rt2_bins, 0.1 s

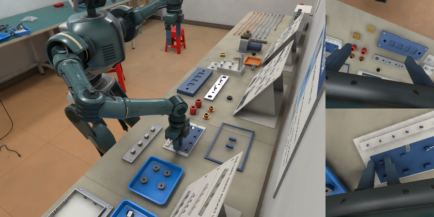R 507 -206 20, 0 4 -100, 21 98 4, 21. L 344 172 322, 0 0 -100, 0 100 0, 110. Base. Camera 740 -846 725, -33 73 -60, 92 40 -3

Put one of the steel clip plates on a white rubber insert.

0 128 128 130 128 128 126 207 128 128 128 128 128 128 0 128 128 128
